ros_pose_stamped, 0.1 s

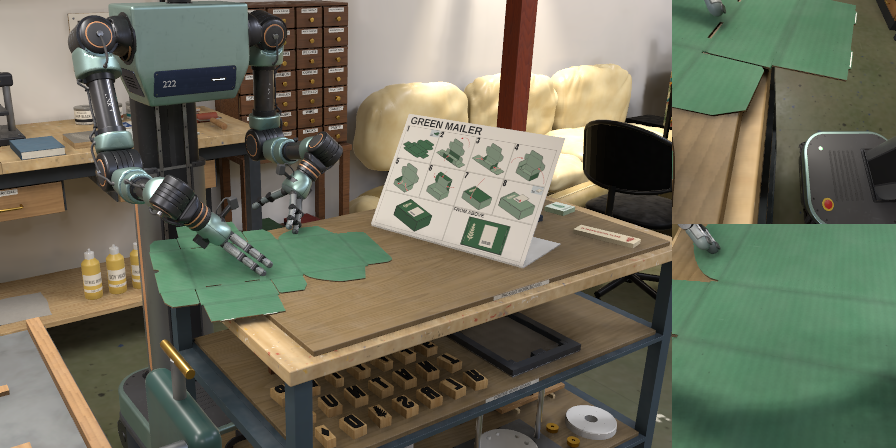R 528 -86 21, 3 71 -70, 100 -5 0, 126, tips 0 -102 126, 12 101 129, -12 103 128. L 350 76 20, -3 -71 -71, -100 5 0, 126, tips 0 102 126, 12 -102 129, -12 -102 128. Base. Camera 1881 -805 636, -77 55 -33, 58 82 0
right_pose: {position: {x: 0.5279, y: -0.0857, z: 0.0210}, orientation: {x: -0.669, y: -0.636, z: -0.277, w: 0.267}}
right_gripper: {position: 0.1261}
right_thumb: {thumb_x: 0.0000, thumb_y: -0.1021, thumb_z: 0.1256}
right_index: {index_x: 0.0115, index_y: 0.1015, index_z: 0.1291}
right_middle: {middle_x: -0.0115, middle_y: 0.1031, middle_z: 0.1279}
left_pose: {position: {x: 0.3496, y: 0.0758, z: 0.0203}, orientation: {x: 0.636, y: -0.670, z: 0.265, w: 0.276}}
left_gripper: {position: 0.1261}
left_thumb: {thumb_x: 0.0000, thumb_y: 0.1022, thumb_z: 0.1257}
left_index: {index_x: 0.0115, index_y: -0.1020, index_z: 0.1287}
left_middle: {middle_x: -0.0115, middle_y: -0.1024, middle_z: 0.1284}
base: {forward: 0.0000, left: 0.0000, turn_left: 0.000}

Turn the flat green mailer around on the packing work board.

right_pose: {position: {x: 0.5239, y: -0.0893, z: 0.0127}, orientation: {x: -0.675, y: -0.629, z: -0.265, w: 0.279}}
right_thumb: {thumb_x: 0.0000, thumb_y: -0.1023, thumb_z: 0.1255}
right_index: {index_x: 0.0115, index_y: 0.1022, index_z: 0.1283}
right_middle: {middle_x: -0.0115, middle_y: 0.1014, middle_z: 0.1294}
left_pose: {position: {x: 0.3555, y: 0.0811, z: 0.0130}, orientation: {x: 0.643, y: -0.663, z: 0.249, w: 0.291}}
left_thumb: {thumb_x: 0.0000, thumb_y: 0.1023, thumb_z: 0.1256}
left_index: {index_x: 0.0115, index_y: -0.1023, index_z: 0.1285}
left_middle: {middle_x: -0.0115, middle_y: -0.1021, middle_z: 0.1289}
base: {forward: 0.0001, left: 0.0001, turn_left: 0.000}
